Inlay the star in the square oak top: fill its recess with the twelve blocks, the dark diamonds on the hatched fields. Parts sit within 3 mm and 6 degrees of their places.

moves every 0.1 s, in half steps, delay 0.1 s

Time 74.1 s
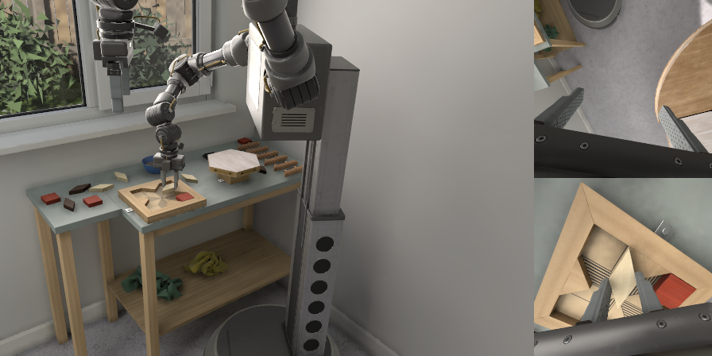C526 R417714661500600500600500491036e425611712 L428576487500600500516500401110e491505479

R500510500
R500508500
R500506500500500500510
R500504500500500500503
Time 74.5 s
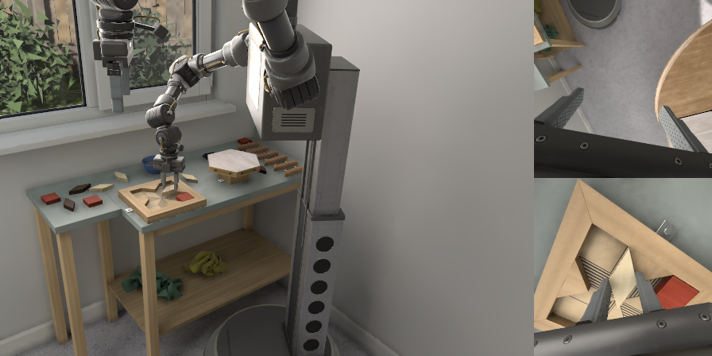C526 R417716661500600500600500491036e426612712 L428576487500600500516500401110e491505479

hold
hold
hold
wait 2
R500478500498512499526e497484505
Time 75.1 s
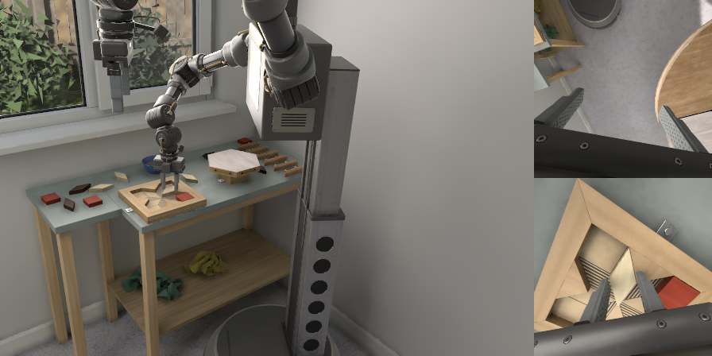C526 R417716661500600500600500491039e426613712 L428576487500600500516500401110e491505479

R503454500497522500500e497472515
R505424503497532500500e499458529
R515412510494536501500e507454539
R541418532494538501500
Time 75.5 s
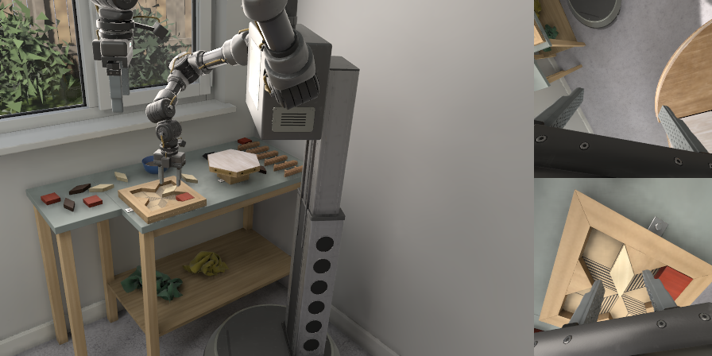C526 R418704661499600498596500473065e426606717 L428576487500600500516500401110e491505479

R570436554494538501500
R588456574497538500500
R592470582496538502500
R592478584496538502500
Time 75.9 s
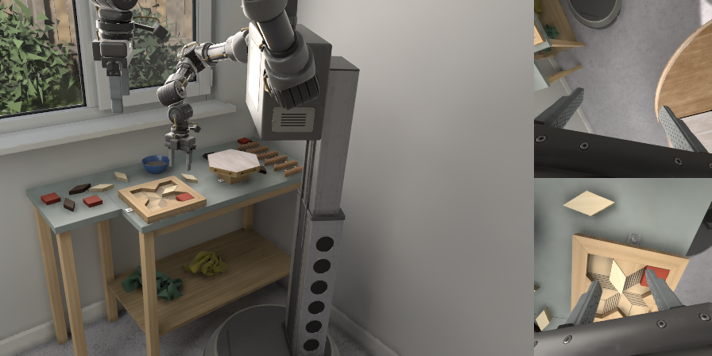C526 R430694672497600496588500452065e437600733 L428576487500600500516500401110e491505479

R589482585496538502500
R584486589496538502500
R582490592496538502500
R579492597496538502500
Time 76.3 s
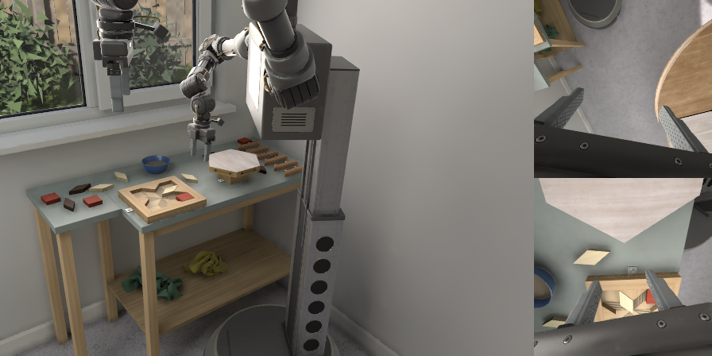C526 R448691691494600494571500429065e460592751 L428576487500600500516500401110e491505479

R576492600498538503500
R571494604498538503500
R567496603497536505500
R560500606497536505500e602420518
